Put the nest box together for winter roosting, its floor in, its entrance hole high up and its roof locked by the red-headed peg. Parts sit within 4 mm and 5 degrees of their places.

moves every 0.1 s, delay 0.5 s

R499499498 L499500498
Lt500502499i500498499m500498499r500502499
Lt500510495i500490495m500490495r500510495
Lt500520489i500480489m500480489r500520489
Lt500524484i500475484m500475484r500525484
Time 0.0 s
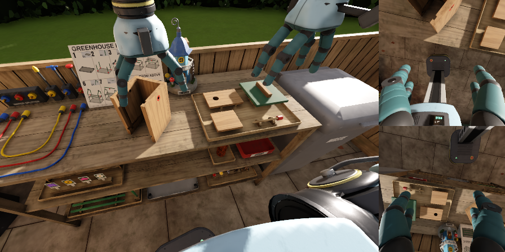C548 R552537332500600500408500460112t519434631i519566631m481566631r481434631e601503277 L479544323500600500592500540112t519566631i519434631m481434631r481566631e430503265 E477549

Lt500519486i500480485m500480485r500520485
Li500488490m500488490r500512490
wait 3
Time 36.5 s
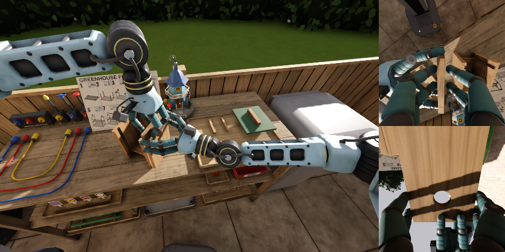C546 R474582330407500536464500407112t518435630i519567630m481567630r481434630e597560292 L471575326500600501407500536012t519514631i519485631m481485631r481516631e402527294 E504547

Rt500523505i500464506m500465506r500528505 Lt500480490i500531483m500531483r500475485
Rt500508503i500488504m500488504r500509503 Lt500474485i500539475m500539475r500466476
Rt500499500i500501500m500501500r500499500 Lr500467477
Rt500497499i500503499m500503499r500497499 Lt500476486
R501499498t500496498i500505498m500505498r500496498
R505499496t500490494i500510494m500510494r500490494
R511499494i500508495m500507495r500492495
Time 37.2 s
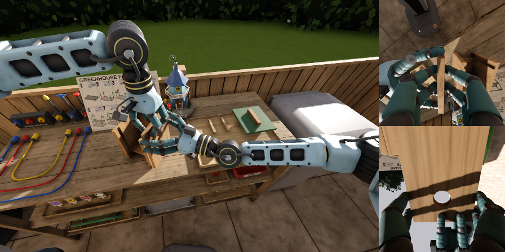C546 R474582330407500536464500407112t518433630i519568630m481568630r481433630e597560292 L471575326500600500407500536005t519509631i519488631m481488631r481509631e402527294 E504547

R521500490t500495497i500504497m500504497r500495497
R529500487 L501499498
R529499487500500500500m500499500
R524499489i500499500
R514499492t500501500
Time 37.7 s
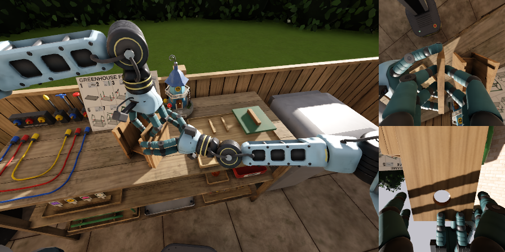C546 R475582329407500536464500407112t518426626i519575627m481575627r481427627e597560292 L471575326500600500407500536005t519509631i519488631m481488631r481510631e402527294 E504547

hold
hold
hold
hold
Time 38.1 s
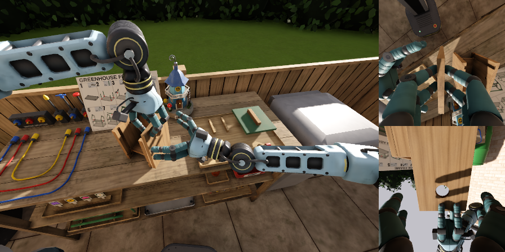C546 R483582326407500536464500407112t518423625i519577625m481576625r481424625e604561286 L471575326500600500407500536005t519509631i519488631m481488631r481510631e402527294 E504547

hold
hold
hold
hold
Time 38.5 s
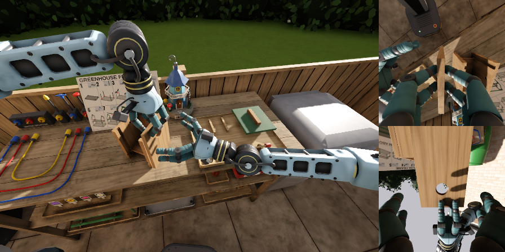C546 R486582325407500536464500407112t518424625i519576625m481576625r481424625e608562283 L471575326500600500407500536005t519509631i519488631m481488631r481510631e402527294 E504547

hold
R501499498498500496500t500509506i500490506m500490506r500512506 L499493499501502500500
R502499498496500491500 L498485499501505500500
R504498497493499481500t500510505i500490505m500490505r500511505e495435511 L496471500502512501500e500497499
R506498496489499472500t500512502i500490502m500490502r500509502 L493460501503520501500i500537476m500536476r500467476e501486494
R510498497486500465500t500511501i500488501m500487501r500513501 L488455503505530502500
R513499499485501461500t500503501i500495502m500495502r500505502 L481458504507538502500
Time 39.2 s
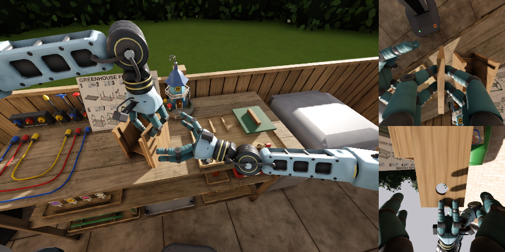C546 R486582325407500536464500407112t518424625i519576625m481576625r481424625e608562283 L471575326500600500407500536005t519509631i519488631m481488631r481510631e402527294 E504547

R515498500485502459500t500505501i500490502m500490502r500511502 L470469508508545503500
R515498501485502458500t500504500i500495500m500496500r500504500 L460480511509550503500
R514497501484502457500t500503499i500498499m500498499r500502499 L452490514509552503500
R513498501484501457500t500502499i500499499m500499499r500500499 L448495516509553503500
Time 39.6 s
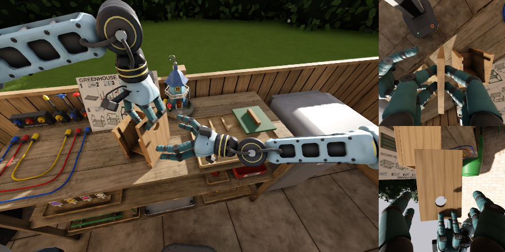C546 R486582324408522533466499406108t518439631i519563631m481563631r481437631e606546286 L470566327500600503413498549005t519509631i519488631m481488631r481510631e402525293 E504547

R511498500484501458500t500501500i500498500m500498500r500502500e424462479 L446498517510553504500
R511499499484501458500t500506501i500490501m500490501r500510501e435483492 L447501517510552504500
R511499498484501459500t500502500i500498500m500498500r500502500e446499507 L450506516509547504500
R511500498485500461500t500505500i500493500m500493500r500506500e456511518 L455512515507540503500
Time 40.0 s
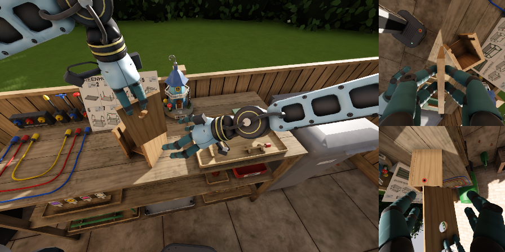C546 R491583324427563527465499406092t518445632i519554632m481554632r481447632e590508281 L460557330501599511447491584005t519509631i519488631m481488631r481510631e397524289 E504547

R509500499488500468500t500498499i500504499m500504499r500495499e467516522 L465514512506529502500
R507501499491500476500e478516520 L475513509504519502500
Re487512514 L486508504503511501500
R503500498498500493500
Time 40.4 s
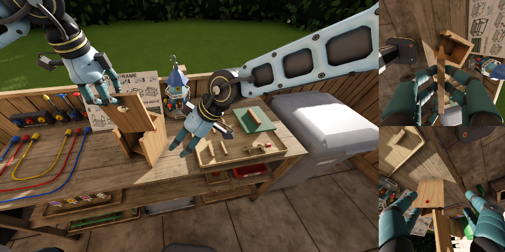C546 R496584324463592513464499407085t518448632i519550632m481550632r481451632e567492273 L444556336507598519502481598005t519509631i519488631m481488631r481510631e388531280 E504547

hold
hold
hold
hold
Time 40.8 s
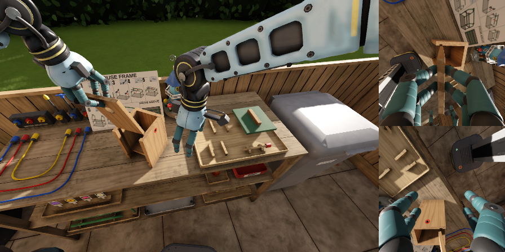C546 R499584324496600501464500407087t518448631i519551631m481551631r481448631e556495278 L432561340512597522533476591005t519509631i519488631m481488631r481510631e382537273 E504547

hold
hold
R502500499
R503500499 Lt500476487r500466475
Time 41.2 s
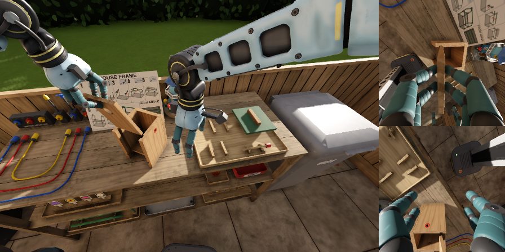C546 R500584324500600500464500407089t518447631i519553631m481552631r481447631e554497279 L431562340512597522536475590005t519509631i519488631m481488631r481510631e381538272 E504547

hold
R502500499
hold
hold
L502500498
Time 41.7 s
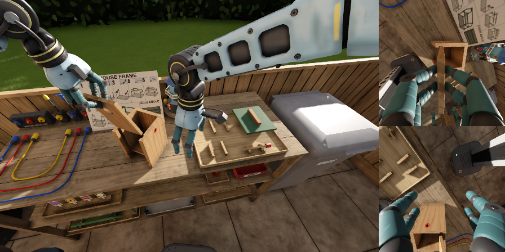C546 R500584324500600500464500407089t518447631i519553631m481552631r481447631e554497279 L431562340512597522535475590005t519509631i519488631m481488631r481510631e381538272 E504547

L502501499
L503503499499500501500
L503505499
L502505499498499501500
L500503499498499501500
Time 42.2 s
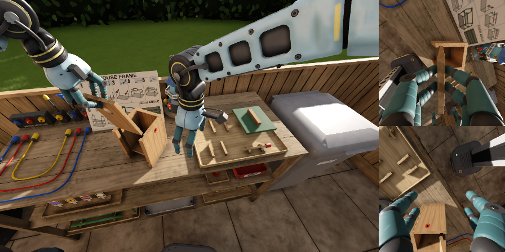C546 R500584324500600500464500407089t518447631i519553631m481552631r481447631e554497280 L431562340512597522535475590005t519509631i519488631m481488631r481509631e381538272 E504547

L501501501497499503500
L504500504495500504500
L507500507494500505500
L509501510493500505500
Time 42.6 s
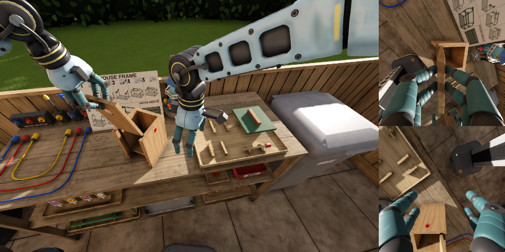C546 R500584324500600500464500407089t518447631i519553631m481552631r481447631e554497280 L432563340511597521536476590005t519509631i519488631m481488631r481509631e381538273 E504547

L509501511492500505500
L508502512492500505500
L508503512492500504500
L507504510493500503500
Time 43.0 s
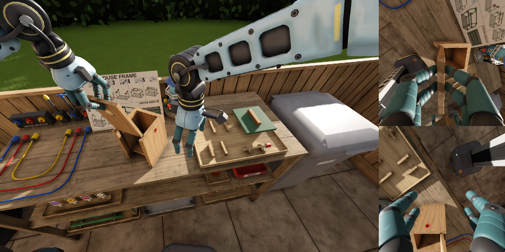C546 R500584324500600500464500407089t518447631i519553631m481552631r481447631e554497280 L432564341509598517535481592005t519509631i519488631m481488631r481509631e383537275 E504547

L506504508495500503500
L505503506496500502500
hold
L503501501
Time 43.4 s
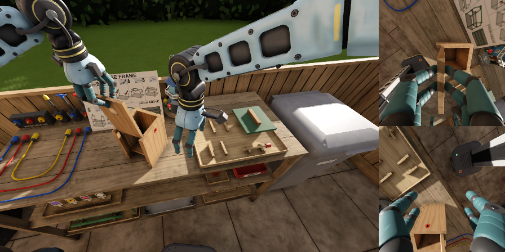C546 R500584324500600500464500407089t518447631i519553631m481552631r481447631e554497279 L434565345504600508536491593005t519509631i519488631m481488631r481509630e388535282 E504547

hold
L501499499
hold
hold
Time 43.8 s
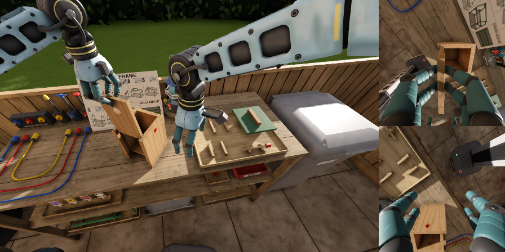C546 R500584324500600500464500407089t518447631i519553631m481552631r481447631e554497279 L435566348501600502537498593005t519509631i519488631m481488631r481509631e392534287 E504547

hold
hold
L502498498
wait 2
Rt500513500i500488500m500488500r500512500 L502501499
L502504500499500501500
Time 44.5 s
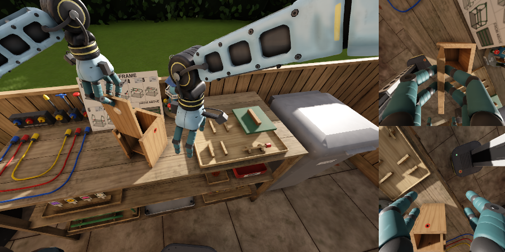C546 R500584324500600500464500407089t518447631i519553631m481552631r481447631e554497279 L436567348501600501537499593005t519509631i519488631m481488631r481509631e393534288 E504547

Rt500512500i500488500m500488500r500511500 L502512501498500501500e503500503
Rt500512500i500489500m500489500r500511500 L503520502498500501500
Rt500512500i500488500m500488500r500512500 L503530501
Rt500512500i500488500m500488500r500512500 L502538500499500500500
Rt500512500i500488500m500488500r500512500 L501543499t500477488m500536477r500466474
Rt500507500i500488500m500488500r500512500 L501546498
Rt500505500i500494500m500494500r500506500 L501547498500500500500
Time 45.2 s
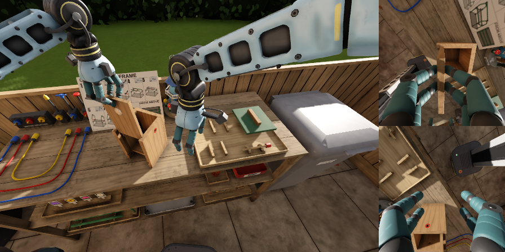C546 R500584324500600500464500407066t518459631i519542631m481542631r481457631e554497279 L436568349500600500537500593005t519509631i519488631m481488631r481509631e393534288 E504547

Rt500503500i500494500m500494500r500506500 L501548498
Ri500496499m500496499r500504499 L501547499
Rt500506498i500491497m500491497r500509497 L501546498
Rt500502500i500497499m500496499r500504499 L501540498
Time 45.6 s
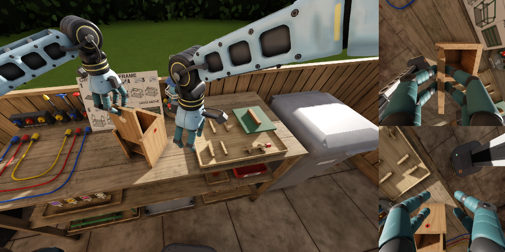C546 R500584324500600500464500407039t518474631i519529631m481529631r481470631e554497279 L436579350500600499537501593005t519509631i519488631m481488631r481509631e393537288 E504547

Rt500499500i500501500m500501500r500500501 L501533498
Ri500503501m500503501 L501524498
Rm500503501r500498501 L501517498
Ri500501501 L501510499
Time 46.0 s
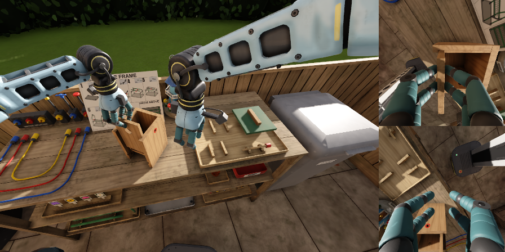C546 R500584324500600500464500407026t518479631i519521631m481521631r481478631e554497279 L436595349500600498536502593005t519509631i519488631m481488631r481509630e391543288 E504547

L501506499
hold
hold
hold
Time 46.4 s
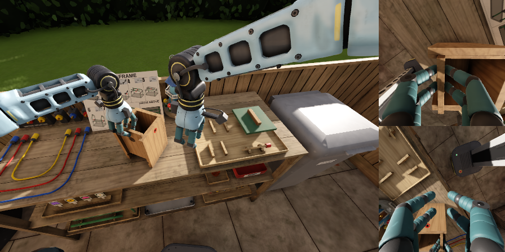C546 R500584324500600500464500407022t518480631i519519630m481519630r481481631e554497279 L436607349500600498536502593005t519509631i519488631m481488631r481509630e391547288 E504547

hold
Lt500488494i500521490m500520490r500481489
Lt500500499i500501500m500500499r500499500
Lt500502500i500498500m500498500r500502500
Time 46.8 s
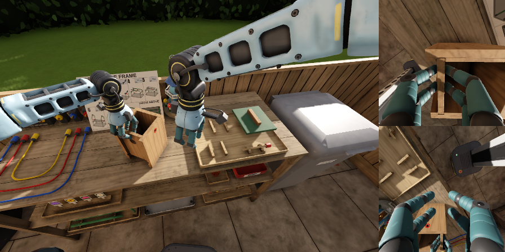C546 R500584324500600500464500407024t518480631i519520631m481520631r481480631e554497279 L436610349500600498536502593005t519509631i519488631m481488631r481509630e391548289 E504547

Lt500504500i500496500m500496500r500504500
L501495498t500511500i500490499m500491500r500510500e502495502
L501490498t500518500i500483499m500483499r500517500
L501480498t500514500i500488499m500488499r500514500
L501470499t500507500i500494500m500493500
L501463499m500499500
L501461499
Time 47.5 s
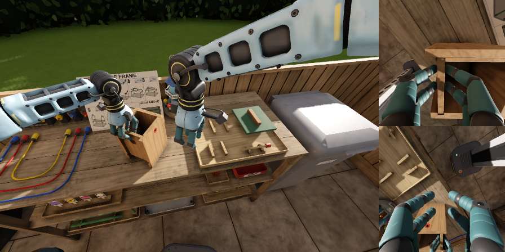C546 R500584324500600500464500407024t518480631i519520631m481520631r481480631e554497279 L436610350500600498536501593011t519512631i519485632m481485631r481512631e391548289 E504547

L501467499
L501475499
L501485498
hold
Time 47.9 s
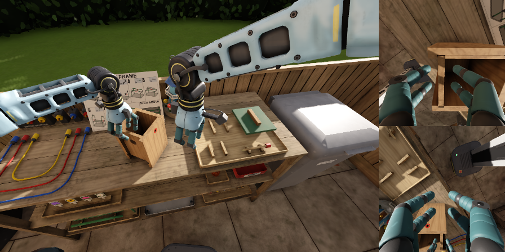C546 R500585324500600500464500407024t518480631i519520631m481520631r481480631e554497280 L436606349500600499537501593040t519528631i519472631m481472631r481527631e391546288 E504547

hold
hold
L501499499
hold
